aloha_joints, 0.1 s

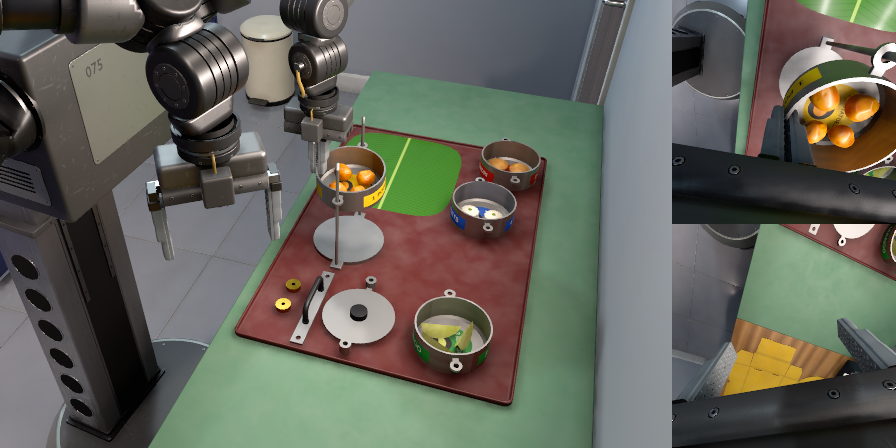R joints 147 30 -125 117 -66 41 -139, 441 -240 361, 0 0 -100, 76 65 0, 110. L joints 115 26 -112 139 -66 7 116, 368 180 170, 0 -1 -100, 100 9 0, 3. Torso joints 740. Base. Camera 789 -718 867, -30 70 -64, 92 40 1
[2.003, 0.452, -1.947, 2.433, -1.156, 0.119, 2.027, 0.03, 2.558, 0.527, -2.180, 2.050, -1.153, 0.708, -2.433, 1.00, 0.740, 0.000, 0.000, 0.000]

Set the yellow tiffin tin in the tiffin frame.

[1.898, 0.426, -2.011, 2.409, -1.145, -0.023, 2.008, 0.00, 2.562, 0.527, -2.180, 2.048, -1.156, 0.713, -2.435, 1.00, 0.739, 0.000, 0.000, 0.000]
